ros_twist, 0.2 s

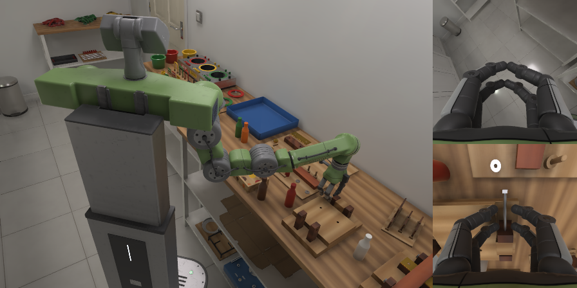R 236 -694 69, 0 0 -100, 72 -69 0, 22, tips 19 -19 147, 18 19 146, -18 19 147, -18 -19 147. L 460 418 184, 62 35 -70, 12 -93 -35, 0, tips 18 10 142, 18 -4 144, -18 -6 143, -18 6 143. Base. Camera -744 -408 961, 79 16 -59, 22 -97 4

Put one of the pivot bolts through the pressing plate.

right_twist: {linear: {x: 0.002, y: 0.001, z: 0.024}, angular: {x: 0.00, y: 0.00, z: 0.00}}
right_gripper: {position: 0.022}
right_thumb: {thumb_x: 0.000, thumb_y: 0.000, thumb_z: 0.000}
right_index: {index_x: 0.000, index_y: 0.000, index_z: 0.000}
right_middle: {middle_x: 0.000, middle_y: 0.000, middle_z: 0.000}
right_ring: {ring_x: 0.000, ring_y: 0.000, ring_z: 0.000}
left_twist: {linear: {x: 0.000, y: 0.000, z: 0.000}, angular: {x: 0.00, y: 0.00, z: 0.00}}
left_gripper: {position: 0.000}
left_thumb: {thumb_x: 0.000, thumb_y: -0.119, thumb_z: -0.114}
left_index: {index_x: 0.000, index_y: 0.128, index_z: -0.198}
left_middle: {middle_x: 0.000, middle_y: 0.131, middle_z: -0.190}
left_ring: {ring_x: 0.000, ring_y: -0.130, ring_z: -0.188}
cmd_vel: {linear: {x: 0.000, y: 0.000}, angular: {z: 0.00}}
